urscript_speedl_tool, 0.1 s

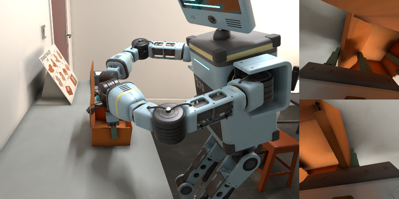R -132 573 1084, 16 99 3, -17 0 99, 9. L -107 533 879, 8 98 17, -19 -16 97, 53. Base. Camera 594, 3 39 92, 100 -8 0

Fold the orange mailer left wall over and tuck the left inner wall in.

speedl(in_tool([0.000, 0.000, 0.000, 0.00, 0.00, 0.00]), a=5) # right
rq_move(235) # right
speedl(in_tool([-0.015, -0.028, 0.076, 0.45, -0.20, -0.01]), a=5) # left
rq_move(157) # left
set_base([0.000, 0.000, 0.00])
